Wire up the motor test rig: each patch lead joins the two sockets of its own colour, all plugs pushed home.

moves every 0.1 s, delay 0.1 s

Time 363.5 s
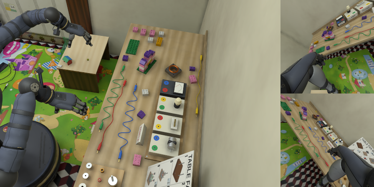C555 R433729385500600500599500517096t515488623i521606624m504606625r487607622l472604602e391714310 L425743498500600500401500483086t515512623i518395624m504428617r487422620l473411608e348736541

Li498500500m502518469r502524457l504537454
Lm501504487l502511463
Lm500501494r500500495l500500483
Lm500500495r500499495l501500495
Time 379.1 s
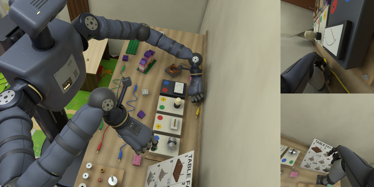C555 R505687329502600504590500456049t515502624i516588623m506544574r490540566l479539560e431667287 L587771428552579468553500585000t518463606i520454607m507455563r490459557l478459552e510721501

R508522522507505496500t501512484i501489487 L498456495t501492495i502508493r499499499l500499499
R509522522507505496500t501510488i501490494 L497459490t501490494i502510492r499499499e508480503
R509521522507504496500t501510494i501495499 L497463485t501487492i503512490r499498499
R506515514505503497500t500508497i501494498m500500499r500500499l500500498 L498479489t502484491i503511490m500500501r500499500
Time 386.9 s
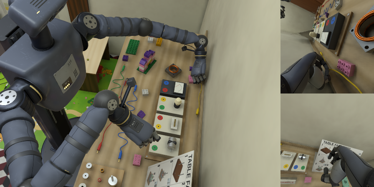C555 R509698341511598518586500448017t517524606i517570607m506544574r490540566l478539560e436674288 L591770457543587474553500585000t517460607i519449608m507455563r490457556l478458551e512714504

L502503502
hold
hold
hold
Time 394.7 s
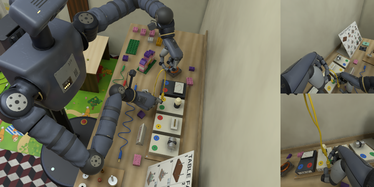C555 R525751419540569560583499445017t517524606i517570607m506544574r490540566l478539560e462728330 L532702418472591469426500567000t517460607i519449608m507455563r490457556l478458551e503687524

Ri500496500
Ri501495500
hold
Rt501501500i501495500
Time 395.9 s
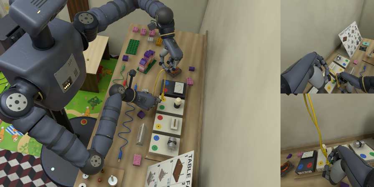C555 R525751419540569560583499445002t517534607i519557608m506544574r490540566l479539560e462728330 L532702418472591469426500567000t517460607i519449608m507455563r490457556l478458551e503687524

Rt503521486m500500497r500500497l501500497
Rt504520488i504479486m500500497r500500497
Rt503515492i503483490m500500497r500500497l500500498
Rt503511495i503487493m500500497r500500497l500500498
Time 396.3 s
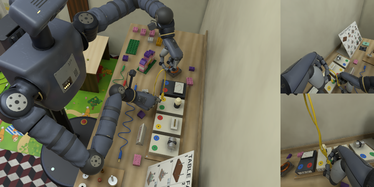C555 R525751419540569560583499445000t517536604i519556607m506544570r490540562l479539556e462728330 L532702418472591469426500567000t517460607i519449608m507455563r490457556l478458551e503687524

Rt502508496i502489494m500500497l500500498
Rt502509496m500500497r500501497l500501498
R500501502m500500497l500501498
R500502503
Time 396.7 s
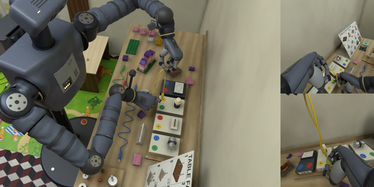C555 R525751419540569560583499445000t517535605i519556608m506544566r490540558l479540553e462728330 L532702418472591469426500567000t517460607i519449608m507455563r490457556l478458551e503687524

Rm500501498r500501498l500501498
hold
hold
R499497499m500501499r499502499l500501500e497495488
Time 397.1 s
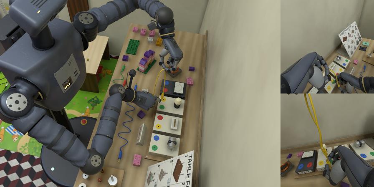C555 R525751419540569560583499445000t517535605i519556608m506545563r490541556l478541551e462728330 L532702418472591469426500567000t517460607i519449608m507455563r490457556l478458551e503687524

R497492495
R495485488
R494478483
R492470479500498500500e490482467
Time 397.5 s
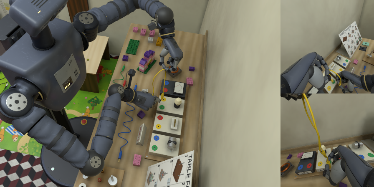C555 R524747416540569560583499445001t517535605i519556608m506545563r490543556l478542551e462726327 L532702418472591469426500567000t517460607i519449608m507455563r490457556l478458551e503687524

R491465478500497499500e489477464
R492461479500496499500t502511495i502488492e489474465
R494460483500495499500t502510496i502489493e489474469
R496458488500495499500e491473474
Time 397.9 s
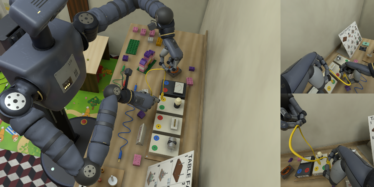C555 R520731405538569562586499448001t517535605i521556607m506546563r490543556l478542551e461714314 L532702418472591469426500567000t517460607i519449608m507455563r490457556l478458551e503687524

R498457491500496500500e492473477
R500457495500496500500t504510496e494472481
R502457498500495499500e495472484
R504456502500495499500e497473487
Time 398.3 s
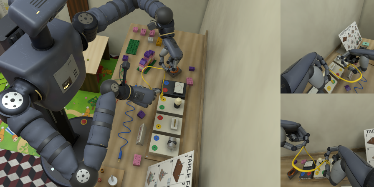C555 R519714401535568564588498453000t516535606i526554607m506546563r490543556l478542551e461705311 L532701418472591469426500567000t517460607i519449608m507455563r490457556l478458551e503687525

R505455504500495499500i495490493e498473490
R506456507501496499500e500474494
R507458510501496499500
R509461512500497500500
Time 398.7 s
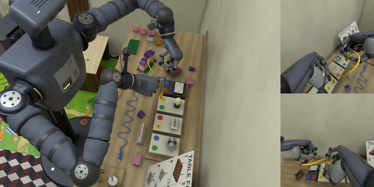C555 R521693403532567567592497460000t517535606i522555607m506546563r490543556l478542551e466690312 L532702418472591469426500567000t517460607i519449608m507455563r490457556l478458551e503687524

R510465514500497500500t504510495i499489493
R509472513
R507479511
R505486508
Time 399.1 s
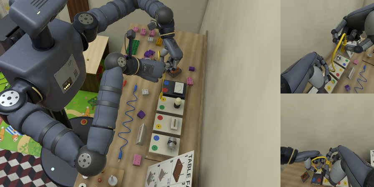C555 R524679408529567568593497463001t519535606i523555607m506546563r490543556l478542551e470682318 L532702418472591469426500567000t517460607i519449608m507455563r490457556l478458551e503687524

R503492505
R501497503
hold
hold
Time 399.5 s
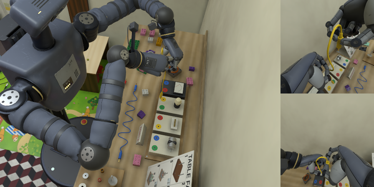C555 R526676410529567568593497463001t519535606i523555607m506546563r490543556l478542551e471680319 L532702418472591469426500567000t517460607i519449608m507455563r490457556l478458551e503687524

hold
R503499502
R507497503 Li502507495
R511496504t504511495i498489493 Lt501497497i500501497m500500502r500501502l500501501
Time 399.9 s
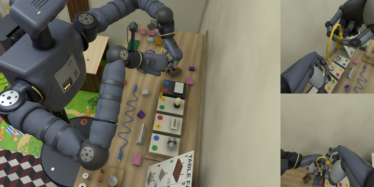C555 R526675410529567568593497463001t519535606i523555607m506546563r490543556l478542551e471680320 L532701418472591469426500567000t517460607i519449608m507455563r490457556l478458551e503687524

R513495503 Lt501507499i499490499m500501503r500501503l501501503
R511496503 Lt500515501i498483500m499501509r500502508l501503506
R508497503i501490495e495498492 Lt500515501i498483501r500501505l501502507
R504498502e494497491 Lm500501507
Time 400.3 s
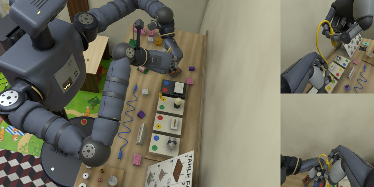C555 R530673410529567568593497463001t522534606i519555607m506546563r490543556l478542551e472679321 L532702418472591469426500567003t517466606i518440607m507456567r490458560l479460554e503687524

L500501503m500500504r500500502
L505500510m500500502r500500502l500500501
R499500501 L511499518499499500500r500500502l500500501
Rt500511495i502491494 L515508526497497502500r500500502
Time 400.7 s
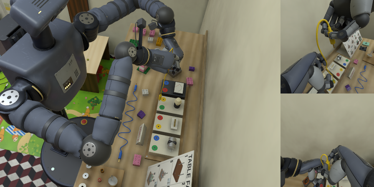C555 R531673410529567568593497463001t522535606i519555607m506545563r490543556l478542551e472678321 L534701420472591469425500567017t517475607i517430608m506456574r490459564l479461559e501687526

L516520529495494505500
L511532525492492507500r500501501
L504539517491490507500
L500543510490490507500
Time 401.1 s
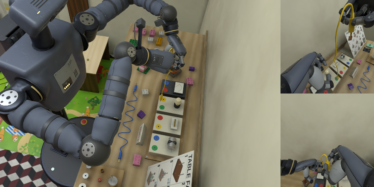C555 R531673411529567568593497463001t522535606i519556607m506545563r490543556l478542551e472678321 L539710430469585458419500559017t517476607i517430608m506456574r490459566l478461560e490685534

Rt499510495 L498544504490490507500
L498543499491491506500
L498541496492492505500
L498533495495495503500
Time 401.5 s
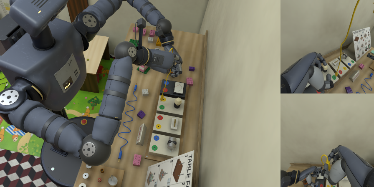C555 R531673410529567568593497463001t521535606i519556607m506545563r490543556l478542551e472678321 L538728429469576442412500547017t517476607i517430608m506456574r490460566l478461560e486685537

L499524496
L500513499
hold
hold
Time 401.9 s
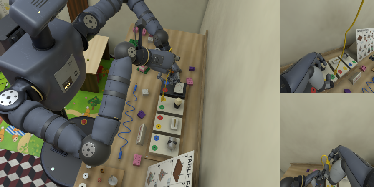C555 R531673410529567568593497463001t521535606i519556607m506545563r490543556l478542551e472678321 L538736427470573439410500544017t517476607i517430608m506456574r490460566l478461560e488688536

hold
hold
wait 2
L500500503
hold
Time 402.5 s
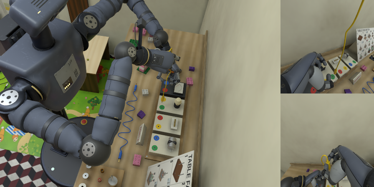C555 R531673410529567568593497463001t521535606i519556607m506545563r490543556l478542551e472678321 L538736427470573439410500544017t517476607i517430608m506456574r490460566l478461560e488688536

L500501504
Rt499510495i502490494 L500501504
hold
L500505500499500501500
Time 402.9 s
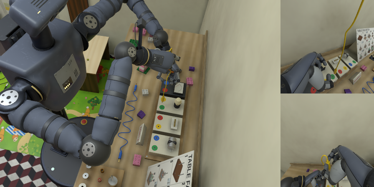C555 R531673410529567568593497463001t520535606i520556607m506545563r490543556l478542551e472678321 L538736427470573439410500544017t517476607i517430608m506456574r490460566l478461560e488687536

L500514492497500502500
L499522485496501502500
L499526482496501503500
L498525483497500502500
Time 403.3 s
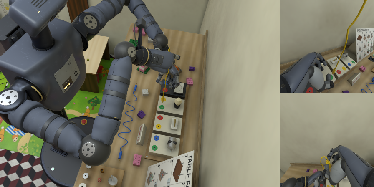C555 R531673410529567568593497463001t519535606i521556607m506545563r490543556l478542551e472678321 L537742421468570437411500545017t517476607i517430608m506456574r490460566l478461560e493693532

L496522485498500501500
L495517489
L495512494
L497506498
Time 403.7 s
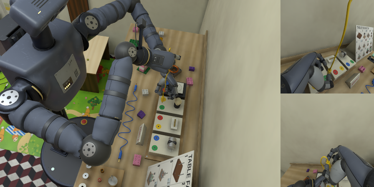C555 R532673411529567568593497463001t519535606i521556607m506545563r490543556l478542551e472678321 L535750414467568435411499545017t517476607i517430608m506456574r490460566l478461560e496699529

L499503501e505502495
Le505499496
hold
L502501503t500495500i500505500
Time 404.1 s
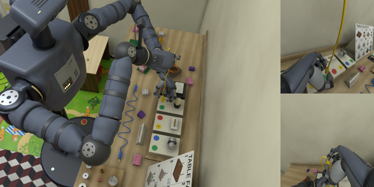C555 R531673410529567568593497463001t519535606i521556607m506545563r490543556l478542551e472678321 L534751413467568435411499545017t517476607i517430608m506456574r490460566l478461560e497698528

hold
Li500505500
Li500505500
Li501505500
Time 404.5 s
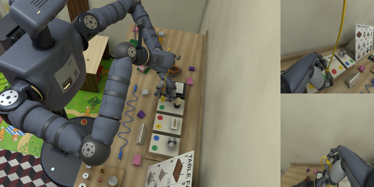C555 R531673410529567568593497463001t519535606i521556607m506545563r490543556l478542551e472678321 L534751413467568435411499545011t517471607i517434608m506456574r490460566l478461560e497698528

Lt500498500i501505500
Lt500497500i501505500
Lt500496500i500505500
Li500505500
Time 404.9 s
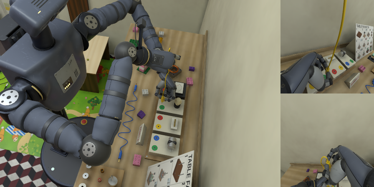C555 R531673411529567568593497463001t519535606i521556607m506545563r490543556l478542551e472678321 L535751413467568435411499545006t517469607i518440608m506457574r490460566l478461560e497698528

hold
Lt501493496i502508495m500500499r500500499l501500499
Lt502484490i503516489m500500497r500500497l501500497
Lt503477484i505521482
